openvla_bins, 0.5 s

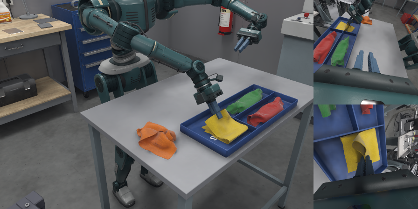R 244 46 1136, 44 90 0, 51 -25 -82, 3. L 398 -270 1393, -62 74 -27, -68 -33 65, 15. Base. Camera 665, -2 -87 -49

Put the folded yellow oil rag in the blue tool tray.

119 137 147 125 130 125 0 128 128 128 128 128 128 35 128 128 128
